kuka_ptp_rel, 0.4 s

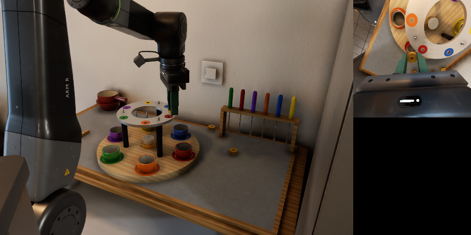R joints 35 22 86 0 71 -125, 386 -308 195, 0 -1 -100, 100 2 0, 25. Torso joints 462. Base. Camera -337 -146 511, 88 -21 -42, -23 -97 -1

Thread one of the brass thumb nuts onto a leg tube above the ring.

PTP_REL {A1 -4.44, A2 -2.17, A3 1.23, A4 -0.10, A5 1.26, A6 -26.96}
GRIP(21.0)
